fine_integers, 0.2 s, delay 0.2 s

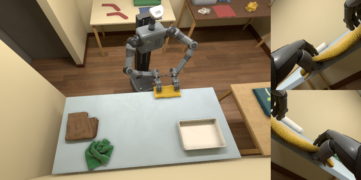R 524 -74 23, 71 -22 -67, 64 -20 75, 31, tips 17 23 124, 26 71 125, 6 70 125, -15 71 121. L 576 98 23, 71 -22 -67, -64 20 -74, 31, tips 16 -23 124, 26 -71 125, 6 -71 125, -15 -71 121. Base. Camera 1063 -585 1329, -43 17 -88, 38 93 0
52424,-7376,2278,19252,14142,6350,3145,1674,2258,12382,2568,7075,12513,560,7032,12491,-1469,7051,12108,57621,9770,2307,-14787,20147,-8873,3105,1647,-2311,12378,2567,-7058,12479,560,-7074,12488,-1471,-7087,12125,0,0,0

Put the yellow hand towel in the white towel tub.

52219,-7291,2978,19097,14019,6510,2484,1679,2798,12282,2563,6630,12412,560,6832,12391,-1419,6452,12108,57440,9797,2951,-14632,19970,-9054,2569,1696,-2809,12329,2564,-6825,12428,560,-6885,12436,-1418,-6498,12124,-2,0,0
